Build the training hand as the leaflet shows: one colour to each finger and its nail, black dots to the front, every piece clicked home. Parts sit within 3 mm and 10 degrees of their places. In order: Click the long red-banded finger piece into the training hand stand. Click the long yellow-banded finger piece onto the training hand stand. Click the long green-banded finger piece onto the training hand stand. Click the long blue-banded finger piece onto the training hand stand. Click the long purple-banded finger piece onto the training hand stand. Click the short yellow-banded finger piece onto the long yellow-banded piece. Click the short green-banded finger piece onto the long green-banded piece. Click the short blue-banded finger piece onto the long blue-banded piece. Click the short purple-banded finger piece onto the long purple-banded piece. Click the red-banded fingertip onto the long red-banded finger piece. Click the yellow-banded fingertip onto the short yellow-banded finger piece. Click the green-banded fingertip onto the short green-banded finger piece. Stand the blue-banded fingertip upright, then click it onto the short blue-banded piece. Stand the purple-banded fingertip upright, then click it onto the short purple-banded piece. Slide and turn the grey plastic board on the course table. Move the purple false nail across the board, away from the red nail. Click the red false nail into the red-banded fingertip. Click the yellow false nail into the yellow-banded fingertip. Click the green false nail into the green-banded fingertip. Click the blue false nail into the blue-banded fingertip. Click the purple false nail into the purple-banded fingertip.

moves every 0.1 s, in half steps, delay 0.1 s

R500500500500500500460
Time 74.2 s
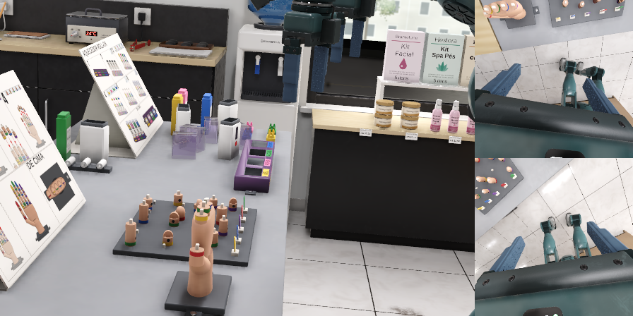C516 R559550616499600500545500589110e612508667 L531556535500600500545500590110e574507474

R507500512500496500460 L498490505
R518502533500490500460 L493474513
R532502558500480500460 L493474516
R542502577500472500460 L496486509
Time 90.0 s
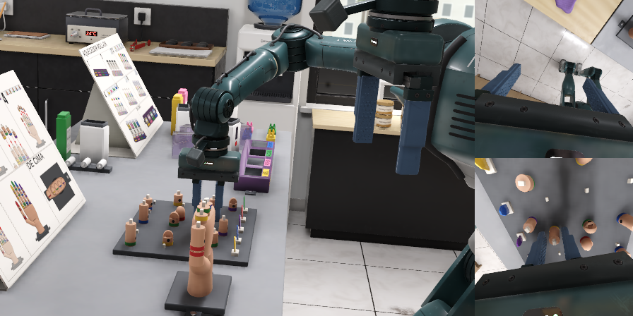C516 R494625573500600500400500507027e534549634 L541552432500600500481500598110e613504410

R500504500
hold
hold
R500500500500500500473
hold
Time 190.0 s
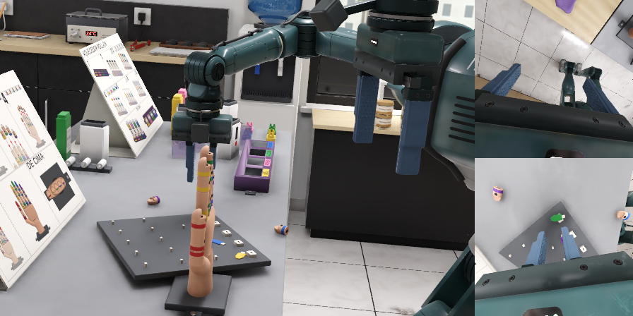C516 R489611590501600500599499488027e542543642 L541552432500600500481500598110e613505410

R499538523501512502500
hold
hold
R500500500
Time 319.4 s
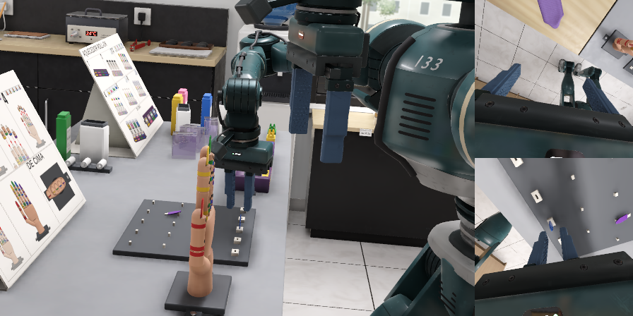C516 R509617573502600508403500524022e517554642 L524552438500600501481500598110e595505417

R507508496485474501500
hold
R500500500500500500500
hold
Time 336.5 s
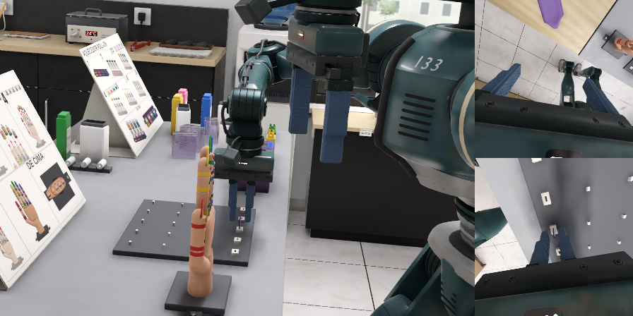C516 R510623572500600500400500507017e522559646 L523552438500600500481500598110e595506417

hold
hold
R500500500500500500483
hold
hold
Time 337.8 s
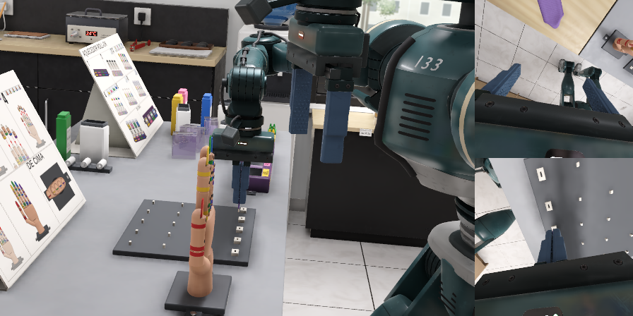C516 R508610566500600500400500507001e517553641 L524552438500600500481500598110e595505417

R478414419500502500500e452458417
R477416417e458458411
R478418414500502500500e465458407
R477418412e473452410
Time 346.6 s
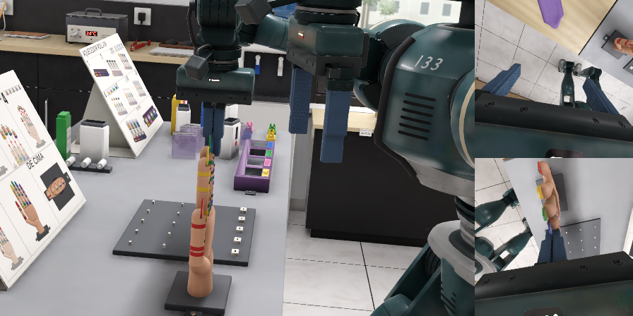C516 R496576516500600500400500509001e502533590 L524552438500600500481500598110e595505417

hold
hold
R500500500500500500529
hold
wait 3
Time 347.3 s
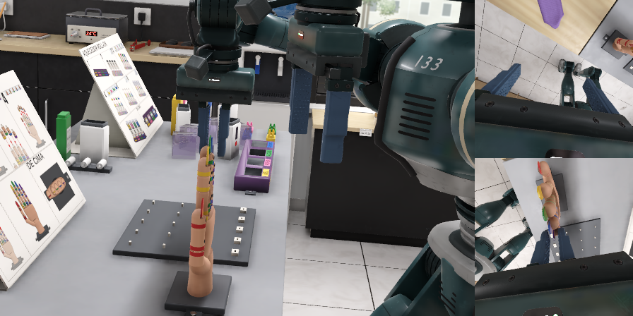C516 R496576516500600500400500509021e502533590 L524552438500600500481500598110e595505417

hold
R500494500
R500470500
R500444500498500501500
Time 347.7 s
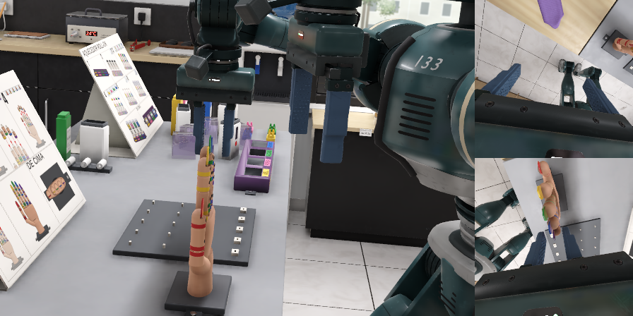C516 R496576516500600500400500509030e502533590 L524552438500600500481500598110e595505417

R502422504e511456496
R508418511e519436506
R529434532e518446529
R548460554e513470552
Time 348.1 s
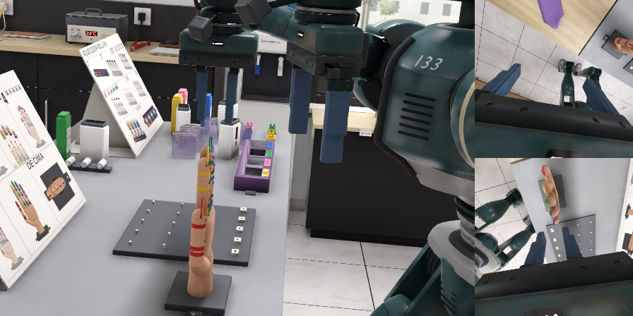C516 R498559518500600500400500509030e506521592 L523552438500600500481500598110e595505417

R559478566
R563488568
R564494570
R559496566
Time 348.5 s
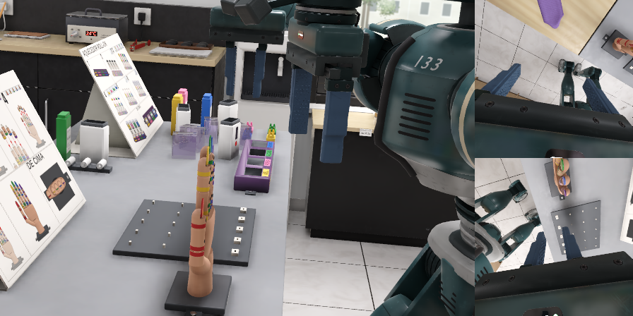C516 R508555530499600499400499509030e507519603 L523552438500600501481500598110e595505417

R549496553
R536496537
R520500519
R506500506
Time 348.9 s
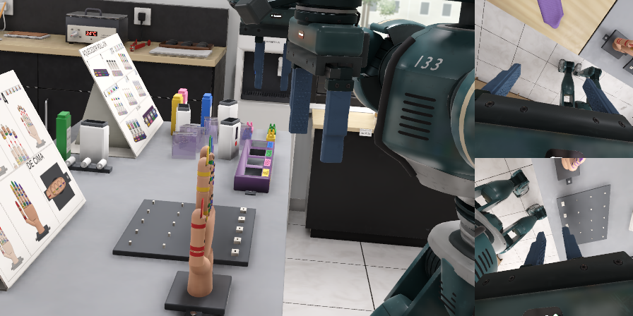C516 R519554541499600499400499509030e509519614 L524552438500600501481499598110e595505417

hold
hold
hold
hold
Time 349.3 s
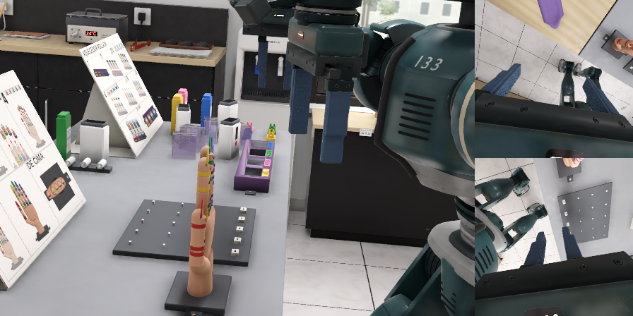C516 R519554542500600500400500509030e509519614 L524552438500600500481500598110e595505417

hold
hold
hold
hold
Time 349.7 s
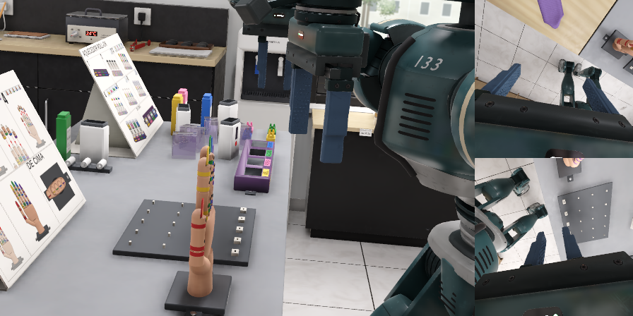C516 R519554542500600500400500509030e509519614 L524552438500600500481500598110e595505417

done
